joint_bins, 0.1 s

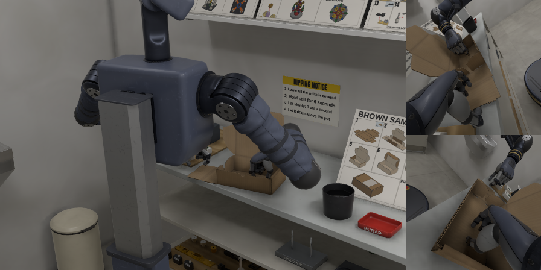R joints 28 28 -39 87 70 -75 -63, 473 -108 17, 1 0 -100, -3 100 0, 13, tips 15 28 124, 15 67 125, 7 44 74, -10 40 66, -21 39 60. L joints 36 47 -58 93 92 -54 -59, 463 158 34, 1 -9 -100, -12 99 -9, 36, tips 16 -12 115, 15 -81 113, 6 -43 75, -10 -40 66, -21 -39 60. Torso joints 841. Base. Camera -1136 -872 878, 79 49 -36, 51 -86 -4

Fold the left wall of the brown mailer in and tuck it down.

128 128 128 128 128 128 128 26 128 128 128 128 128 128 128 128 128 128 128 128 128 128 128 126 125 128 123 128 130 124 69 128 125 131 129 133 125 128 128 128 128 128 127 127 127 127 128 128 128 128
